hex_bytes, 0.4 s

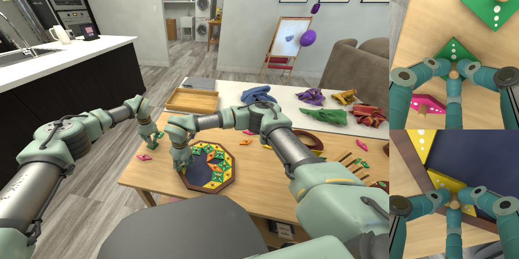R -55 548 346, 1 100 1, 48 1 -88, 11, tips 0 -13 146, 12 7 147, -12 7 146. L -232 557 488, 0 100 0, 71 0 71, 8, tips 0 12 147, 10 -6 147, -10 -6 146. Base. Head -12 43. Camera 583, 0 68 73, 100 0 0

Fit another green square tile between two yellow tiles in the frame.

81C7FE66280980680EDC38007DD8018278177F67EE8067FF7FA7FA660800800800FFF80080D8008187F68077ED7F6807800800800800800
